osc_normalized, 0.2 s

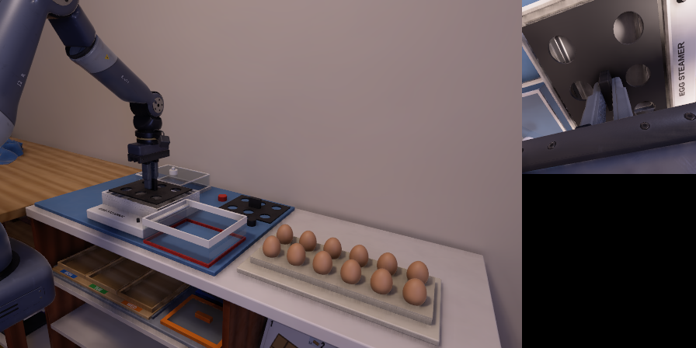R 517 27 100, -1 -1 -100, -100 0 1, 11. Base. Camera -143 -667 426, 85 44 -29, 47 -88 6

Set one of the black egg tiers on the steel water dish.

[-0.008, -0.006, -0.074, 0.000, 0.000, 0.000, 1.00, 0.000, 0.000, 0.000]
